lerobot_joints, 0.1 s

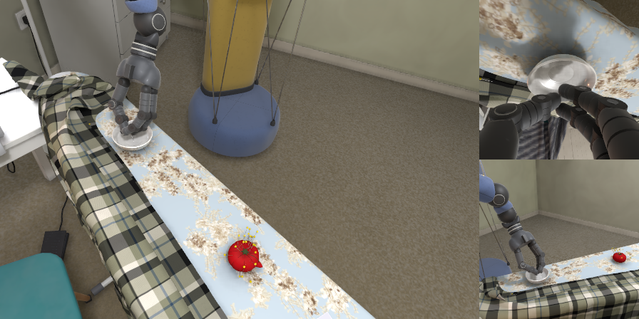R joints 100 87 -131 117 -41 -45 65, 598 -697 56, 45 -38 -81, 74 67 10, 0, tips 0 -9 176, 15 8 178, -15 6 177. Torso joints 644. Camera 1198 -775 625, -54 40 -74, 43 89 16
{"j1.pos": 99.8, "j2.pos": 87.5, "j3.pos": -131.3, "j4.pos": 116.6, "j5.pos": -41.2, "j6.pos": -45.3, "j7.pos": 65.0, "grip.pos": 0, "thumb_x.pos": 0.0, "thumb_y.pos": -8.9, "thumb_z.pos": 175.7, "index_x.pos": 15.2, "index_y.pos": 8.2, "index_z.pos": 177.8, "middle_x.pos": -15.2, "middle_y.pos": 6.0, "middle_z.pos": 177.0, "t1.pos": 644.1}

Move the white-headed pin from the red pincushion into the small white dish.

{"j1.pos": 95.9, "j2.pos": 87.6, "j3.pos": -128.7, "j4.pos": 116.3, "j5.pos": -39.2, "j6.pos": -45.5, "j7.pos": 63.7, "grip.pos": 0, "thumb_x.pos": 0.0, "thumb_y.pos": -6.8, "thumb_z.pos": 174.4, "index_x.pos": 15.2, "index_y.pos": 5.2, "index_z.pos": 176.5, "middle_x.pos": -15.2, "middle_y.pos": 5.2, "middle_z.pos": 176.1, "t1.pos": 643.5}
